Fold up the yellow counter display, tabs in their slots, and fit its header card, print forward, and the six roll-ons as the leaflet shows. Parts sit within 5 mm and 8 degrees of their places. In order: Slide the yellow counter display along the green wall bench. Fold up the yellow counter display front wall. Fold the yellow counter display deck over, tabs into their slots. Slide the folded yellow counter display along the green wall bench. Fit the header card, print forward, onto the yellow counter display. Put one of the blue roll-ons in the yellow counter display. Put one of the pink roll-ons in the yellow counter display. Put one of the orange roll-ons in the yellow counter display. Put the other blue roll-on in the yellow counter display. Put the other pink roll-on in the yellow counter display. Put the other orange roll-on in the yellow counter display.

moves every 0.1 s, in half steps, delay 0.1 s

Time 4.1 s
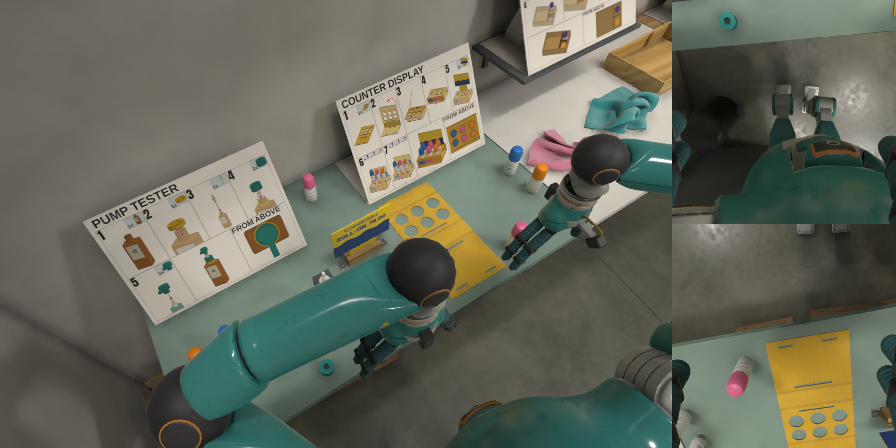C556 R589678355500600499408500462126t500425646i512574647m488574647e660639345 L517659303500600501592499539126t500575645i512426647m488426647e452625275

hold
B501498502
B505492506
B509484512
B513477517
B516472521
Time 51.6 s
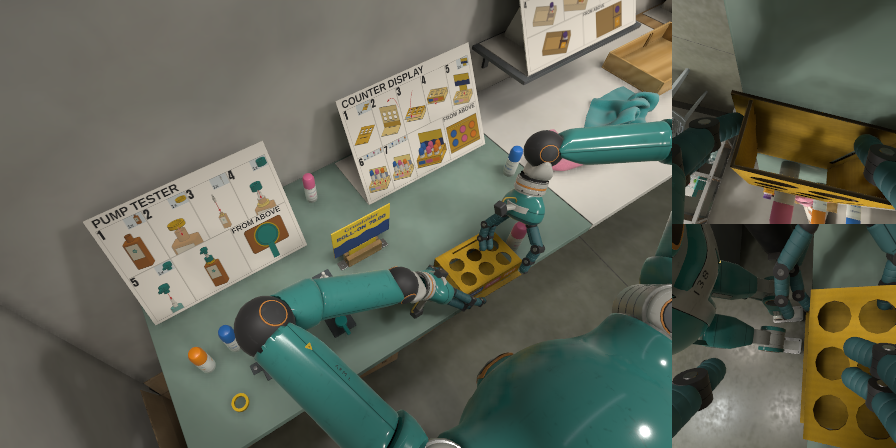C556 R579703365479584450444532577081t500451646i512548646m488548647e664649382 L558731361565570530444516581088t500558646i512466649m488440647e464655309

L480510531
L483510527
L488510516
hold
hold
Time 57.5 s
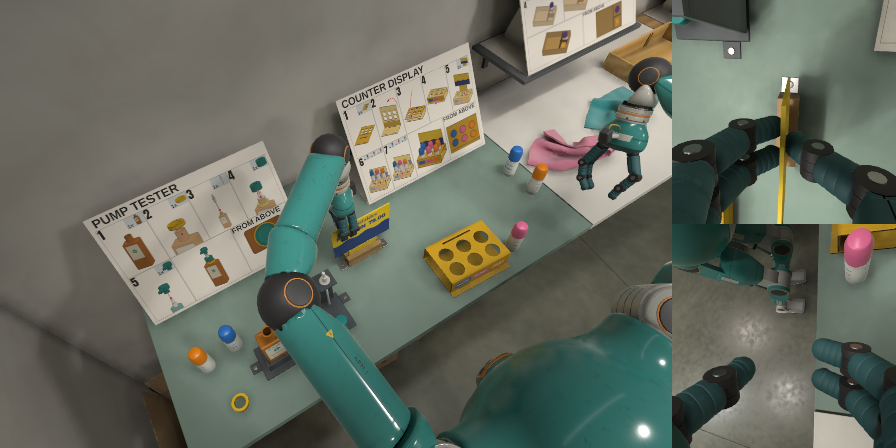C556 R636691398479584450444532577039t500471646i512527647m488527647e686657366 L491700384504600493450508586000t500508645i512492646m488492647e474644315

Li500520490m500519490
Lt500477486
L500494500
L500472500
L501446502
L510436501
L523438501e527472508
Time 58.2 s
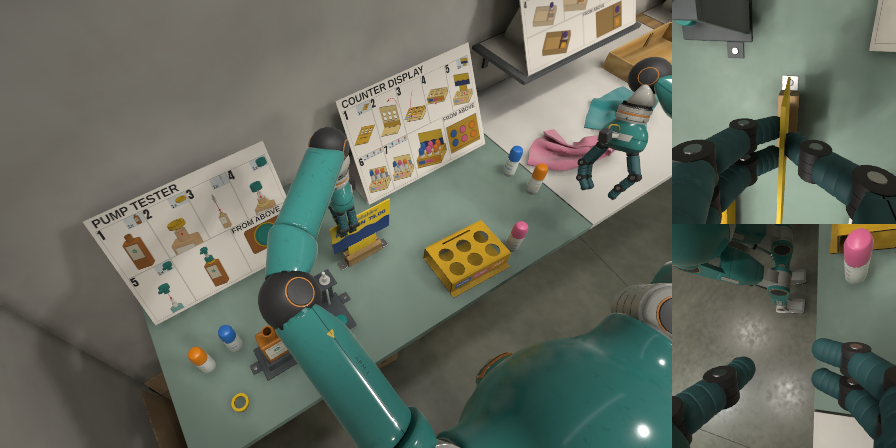C556 R635691398479584450444532577039t500471646i512527647m488527647e686657366 L491696384504600494450508586000t500507644i512493646m488493646e476642315

L555458504498500501500e536474512
L581480506e539480517
L595492507
L597492506
L597494506
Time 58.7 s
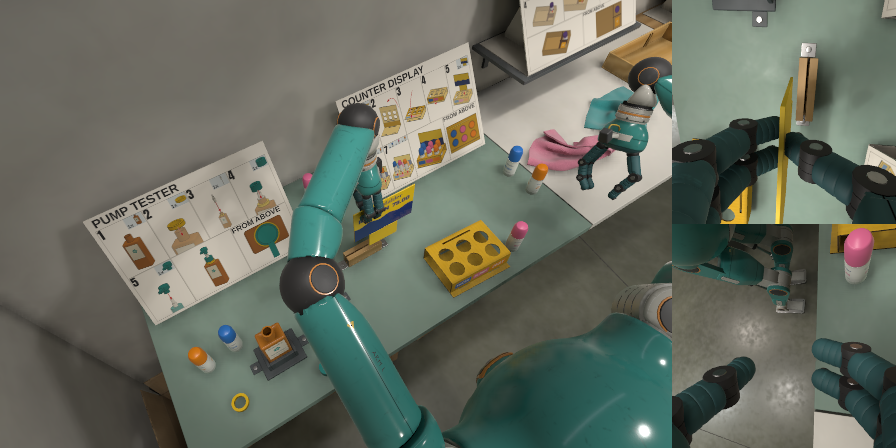C556 R636691398479584450444532577039t500471646i512527647m488527647e686657366 L507685385504600493450508586000t500507644i512493646m488493646e485637318

L595494507e553488521
L595494507
L595492507500502500500
L595494507
L592496507e566498521
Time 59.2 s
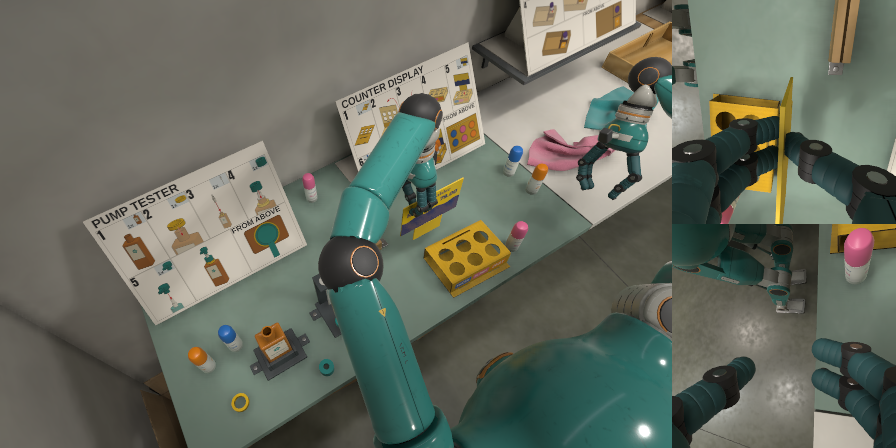C556 R636691398479584450444532577039t500471646i512527647m488527647e686657366 L531683386504600493450508586000t500507644i512493646m488493646e499635324

L571512505
L545528503
L519522501
hold
L498500501
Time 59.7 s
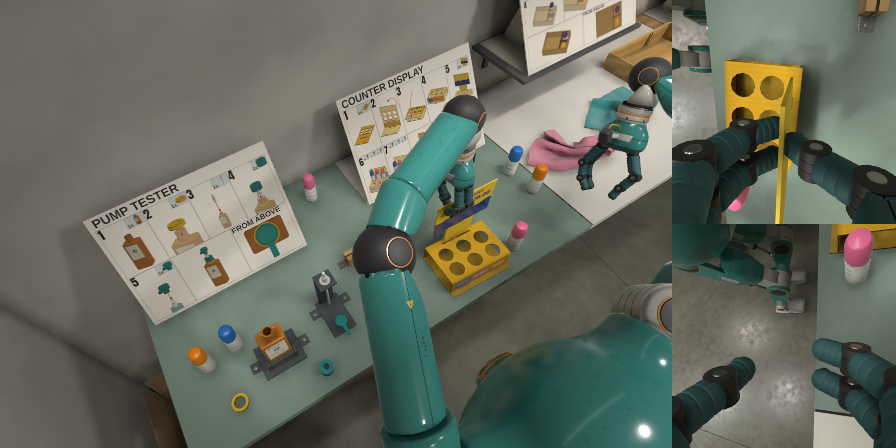C556 R636691398479584450444532577039t500471646i512527647m488527647e686657366 L550686387503600493451508587000t500507644i512493646m488493646e510636328

hold
L500498500499500498500
L496488500500502496500
L490478499501504493500
L481486494503506485500
